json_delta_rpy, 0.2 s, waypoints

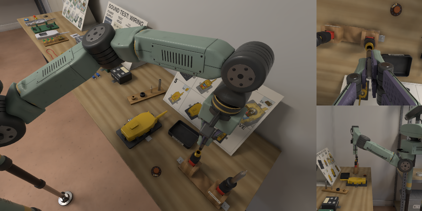R 581 -465 1010, 0 0 -100, 0 100 0, 5. Base. Camera 299 -490 1407, 54 39 -75, 64 -76 6

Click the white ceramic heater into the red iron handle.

{"arm": {"position": {"x": 0.0, "y": 0.0, "z": -12.0}, "rotation": {"roll": 0.0, "pitch": -2.0, "yaw": 0.0}, "grip": 0.00}}
